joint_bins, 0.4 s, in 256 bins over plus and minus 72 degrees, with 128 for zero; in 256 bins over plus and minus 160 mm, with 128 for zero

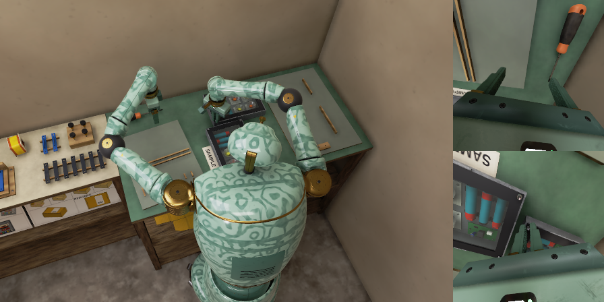R joints 135 -3 -113 72 148 -90 135, 575 54 855, 1 2 -100, 67 75 2, 8. L joints 115 50 -74 87 147 -141 15, 600 320 908, 0 0 -100, 98 21 0, 90. Torso joints 122. Base. Camera -387 210 2138, 52 -12 -85, -14 -99 5

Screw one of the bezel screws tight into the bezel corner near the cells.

114 131 149 127 116 108 54 36 128 128 128 128 128 128 128 209 128 128 128 128
